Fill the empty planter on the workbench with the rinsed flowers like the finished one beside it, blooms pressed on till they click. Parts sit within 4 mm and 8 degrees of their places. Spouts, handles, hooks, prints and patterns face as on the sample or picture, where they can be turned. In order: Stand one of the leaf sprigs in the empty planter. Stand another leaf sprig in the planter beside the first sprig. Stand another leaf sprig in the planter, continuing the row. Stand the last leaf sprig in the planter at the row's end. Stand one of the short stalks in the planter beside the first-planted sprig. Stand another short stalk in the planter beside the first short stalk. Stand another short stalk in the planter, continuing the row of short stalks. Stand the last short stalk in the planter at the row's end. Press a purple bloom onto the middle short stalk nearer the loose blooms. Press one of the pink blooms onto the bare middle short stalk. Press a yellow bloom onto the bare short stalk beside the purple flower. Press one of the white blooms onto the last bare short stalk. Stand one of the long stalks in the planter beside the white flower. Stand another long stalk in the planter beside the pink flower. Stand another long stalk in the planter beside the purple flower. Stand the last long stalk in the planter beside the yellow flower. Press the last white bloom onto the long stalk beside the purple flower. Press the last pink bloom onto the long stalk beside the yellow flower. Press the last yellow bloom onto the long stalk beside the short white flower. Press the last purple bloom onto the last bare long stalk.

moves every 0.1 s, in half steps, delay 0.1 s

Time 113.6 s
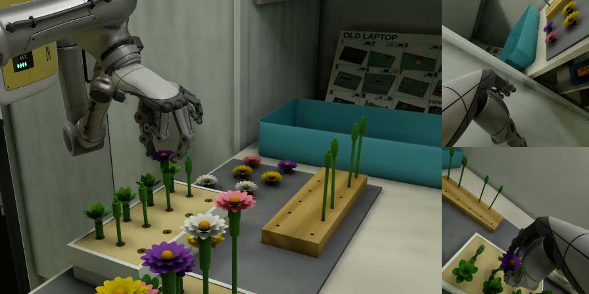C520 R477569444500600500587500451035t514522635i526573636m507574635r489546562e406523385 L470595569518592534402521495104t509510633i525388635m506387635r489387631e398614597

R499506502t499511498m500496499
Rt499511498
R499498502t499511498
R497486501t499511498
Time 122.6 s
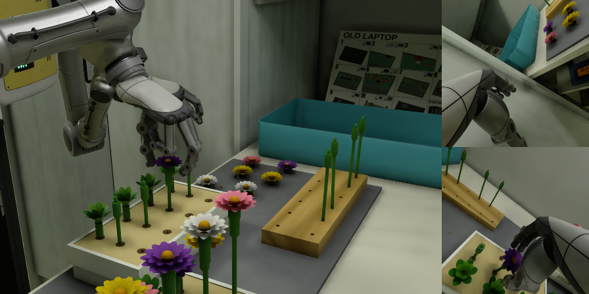C520 R479574443500600499587500451053t513516634i525585635m507586635r489544571e405525385 L470595568518592534402521495104t509510633i525388635m506387635r489387631e398614597

R496486503
R495492504
R495496504
hold
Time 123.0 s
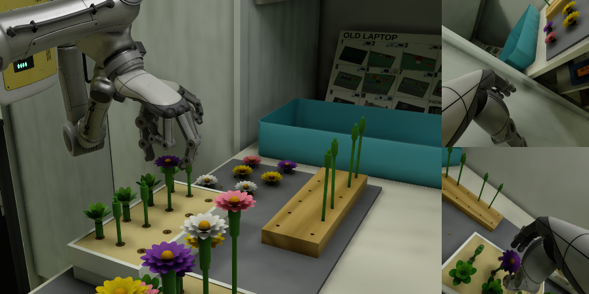C520 R478571443500600499587500451053t513516634i525585635m507586635r489544571e405523385 L470595568518592534402521495104t509510633i525388635m506387635r489387631e398614597

Rt500503500i500499500m500499500
Rt501506500i500495500m500495500
hold
Rt501504500i500495500m500495500
Rt501504500i500496500m500495500
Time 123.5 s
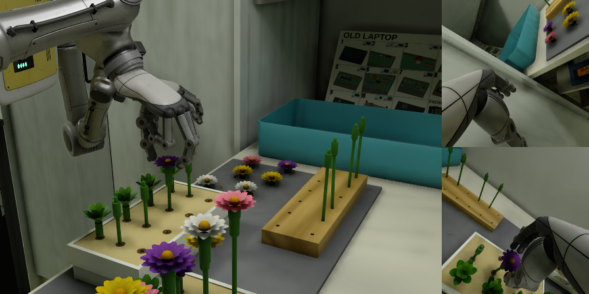C520 R478572443500600499587500451043t514522634i525581635m507581635r489544571e405523385 L470595568518592534402521495104t509510633i525388635m506387635r489387631e398614597

Ri500496500m500495500
Rt501503500i500496500m500495500
Rt500501500i500499500m500499500
Rt500506499i500499500m500499499r500500498
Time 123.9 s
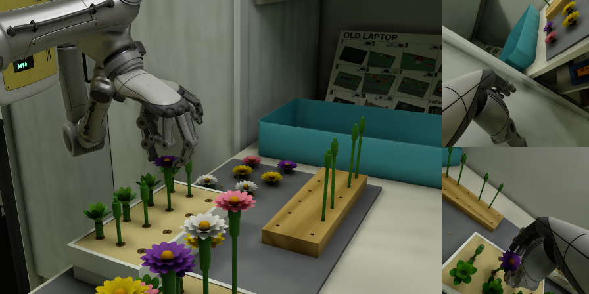C520 R478571443500600499587500451038t514523634i526577635m507577636r489544571e405523385 L470595568518592534402521495104t509510633i525388635m506387635r489387631e398614597

Rt501508499m500498499r500500497
Rt501509499i500497500m500496499r500500497
Rt500507499i500496499r500500497
Rt500506499i499495499m500495499r500500497
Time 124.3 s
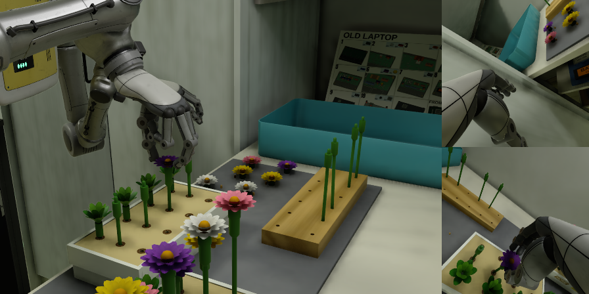C520 R478571443500600499587500451037t514525634i526578636m507578635r489544568e405523385 L470596568518592534402521495104t509510633i525388635m506387635r489387631e398614597

Rt500507499r500500497
Rt500507499r500501497
hold
Rt501508498m500497499r500501498
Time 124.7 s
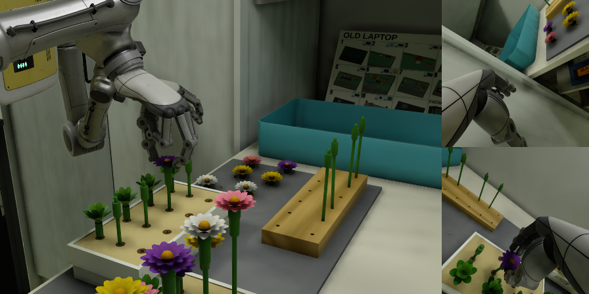C520 R478571443500600499587500451037t514524634i525577635m507577635r489544564e405523385 L470596568518592534402521495104t509510633i525388635m506387635r489387631e398614597

R499500502
R500502500t500508498r500501498
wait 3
R498500504
R495500504t500505499i500497499
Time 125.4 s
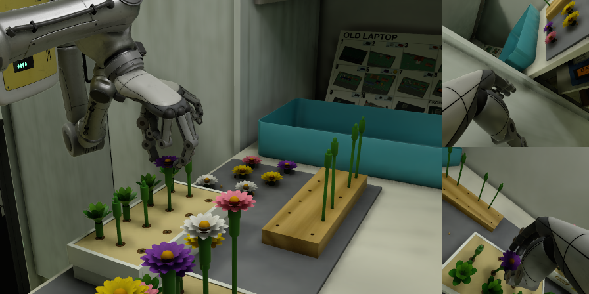C520 R478572443500600499587500451037t514524634i525577635m507577635r489546562e405523385 L470596568518592534402521495104t509510633i525388635m506387635r489387631e398614597

Rt500502500i500499500m500499500
Rt500499500i500501500m500501500
hold
Ri500501500m500501500
Rt500499500i500501500m500502500
Ri500502500
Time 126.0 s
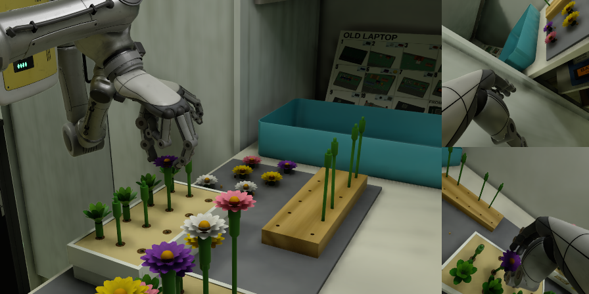C520 R478572443500600499587500451040t514522634i526578635m507578635r489546562e405523385 L470596568518592534402521495104t509510633i525388635m506387635r489387631e398614597

hold
Rm500501500
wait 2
Ri499500500
R496498503
hold
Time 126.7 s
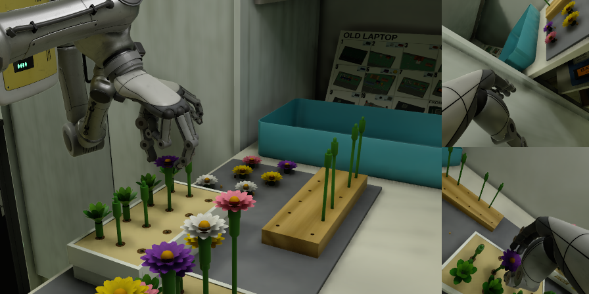C520 R478572443500600499587500451042t514522634i525580635m507580635r489546562e405523385 L470596568518592534402521495104t509510633i525388635m506387635r489387631e398614597

R495498504
hold
R498498504m500500501
hold
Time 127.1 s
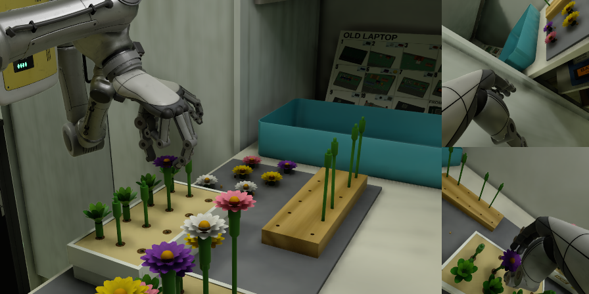C520 R477572444500600499587500451042t514522634i525580635m507580635r489546562e405523385 L470596568518592534402521495104t509510633i525388635m506387635r489387631e398614597

hold
Ri501499501
R496498503
Rm500499500
hold
R499500502i500500499m500500499
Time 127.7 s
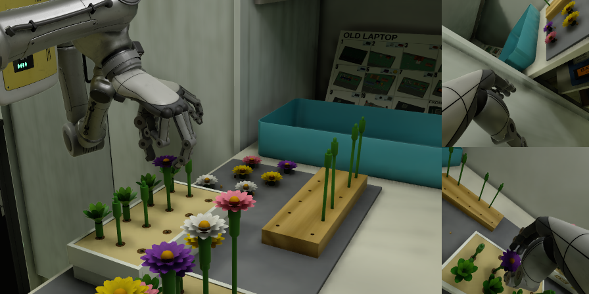C520 R477572444500600499587500451041t514522634i526579636m507579636r489546562e405523385 L470596568518592534402521495104t509510633i525388635m506387635r489387631e398614597

hold
hold
R501498503
hold
hold
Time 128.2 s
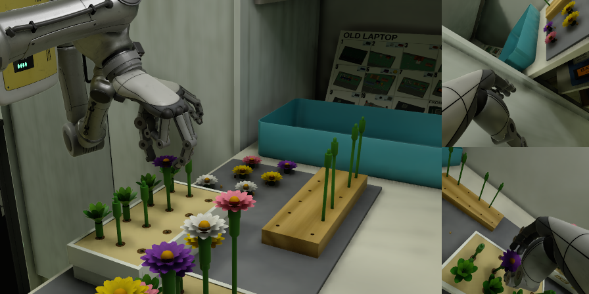C520 R477572444500600499587500451042t514522634i526579635m507580635r489546562e405523385 L470596568518592534402521495104t509510633i525388635m506387635r489387631e398614597

Ri500501500r500499504
Rm500501500r500498507
R497494501r500498507
R497492501t500498500i500502500m500502500r500499505
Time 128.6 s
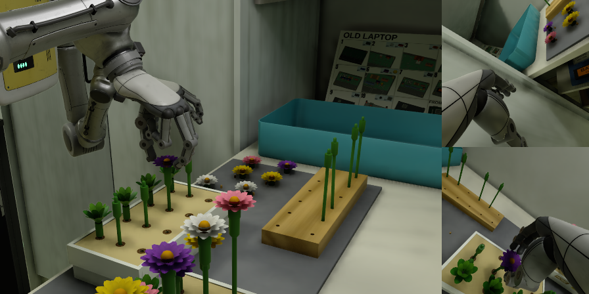C520 R478572444500600499587500451042t514522634i526580635m507580635r489545565e405523385 L470596568518592534402521495104t509510633i525388635m506387635r489387631e398614597

R498488504t499496500i500504500m500504500
R498484504r500500502
R498482504
R498478504
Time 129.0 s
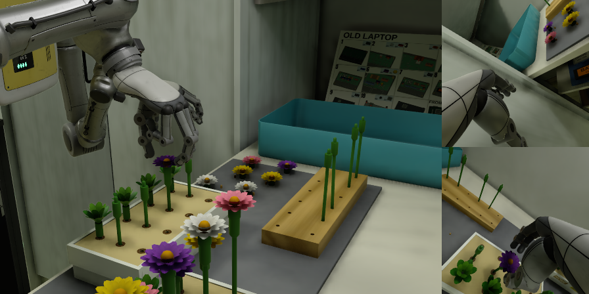C520 R478570444500600499587500451049t513519634i526583635m507584635r489543571e405522385 L470596568518592534402521495104t509510633i525388635m506387635r489387631e398614597

R501462510
R505452521500496500500t500498500i500501500m500501500
R514474551500490500500i500502500m500502500
R521506579500484500500
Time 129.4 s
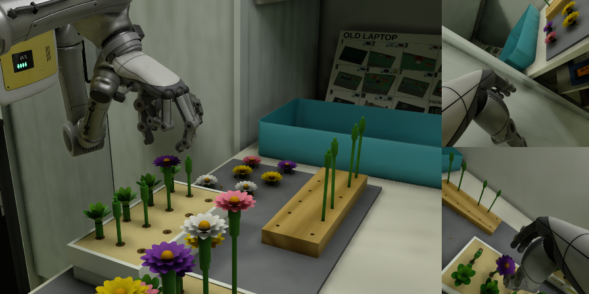C520 R478563445500600499588500452051t513518634i526584635m507584635r489544571e408519386 L470595568518592534402521495104t509510633i525388635m506387635r489387631e398614597

R525532593500480500500t500499500
R525544588500480500500
R521554584501482498500
R519558578501484498500
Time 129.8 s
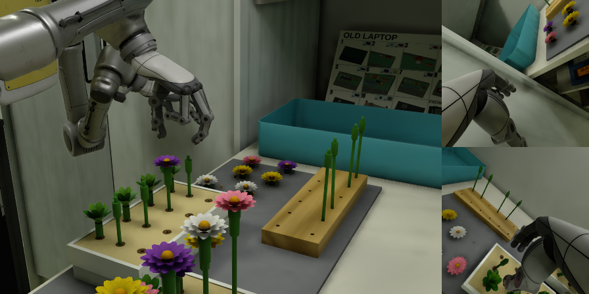C520 R483568462500600499593500463054t513516634i526586635m507586635r489544571e422526393 L470596569518592534402521495104t509510633i525388635m506387635r489387631e398614597

R517566573501486498500e543560543
R516572563501486498500e530564541
R513574548501490498500
R506568531500494500500
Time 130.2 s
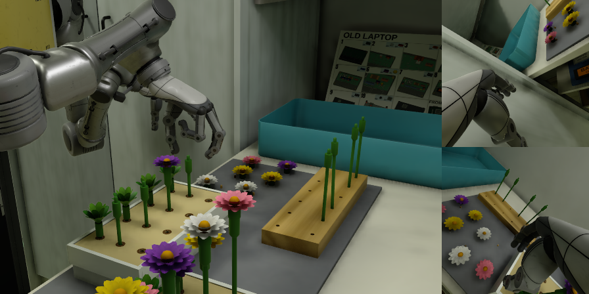C520 R487582477500600500596500473054t513516634i526586635m507586635r489544571e432538402 L470596569518592534402521495104t509510633i525388635m506387635r489387631e397614597

R502554517
R500540509501498498500
R496524503
R497512501
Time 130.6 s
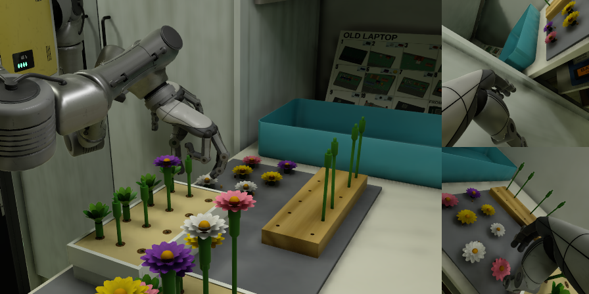C520 R488594481500600499597500476054t513516634i526586635m507586635r489544571e433545406 L470596569518592534402521495104t509510633i525388635m506387635r489387631e398614597

hold
hold
hold
hold
hold
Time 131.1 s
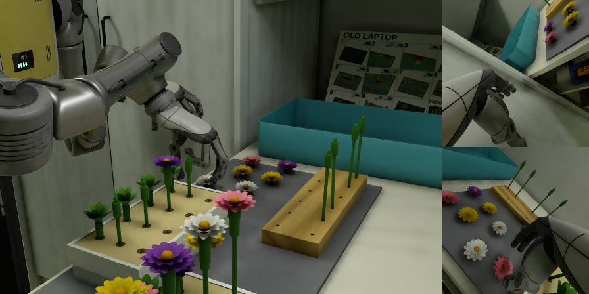C520 R488596481501600500597499476054t513516634i526586635m507586635r489544571e432546405 L470596569518592534402521495104t509510633i525388635m506387635r489387631e398614597

R498498499
hold
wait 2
R497510501
R498522499
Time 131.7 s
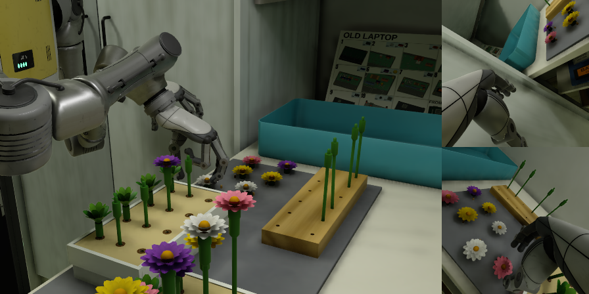C520 R488596481501600500597499476054t513516634i526586635m507586635r489544571e431546405 L470596569518592534402521495104t509510633i525388635m506387635r489387631e398614597

R498530499
R497532501
R497526501
R499518502500500500500
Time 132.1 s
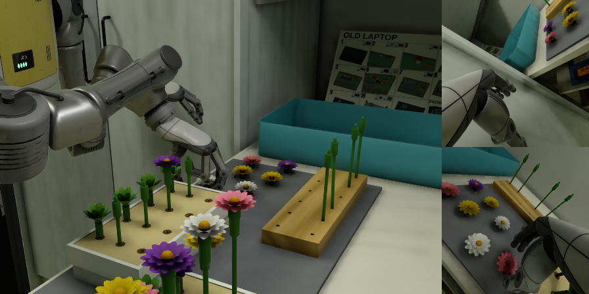C520 R488602480500600500597500476054t513516634i526586635m507586635r489544571e430548405 L470596569518592534402521495104t509510633i525388635m506387635r489387631e398614597

hold
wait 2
Rt501504500i500497500m500497500
Rt501505500i500495500m500496500
Rm500496500
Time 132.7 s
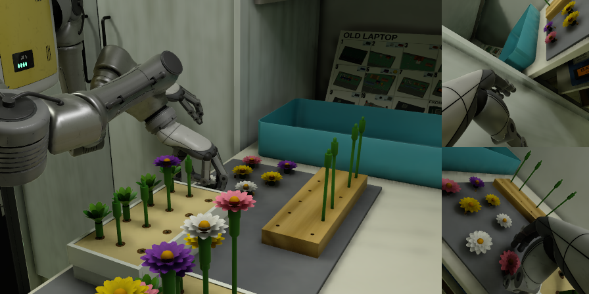C520 R488604481500600500597500476053t513516634i526585635m507586635r489544571e430550405 L470596569518592534402521495104t509510633i525388635m506387635r489387631e398614597

Rt501504500i500495500m500496500
Rt501503500i500496500m500496500
Rt500503500i500496500m500496500
Rt500503500i500496500m500496500
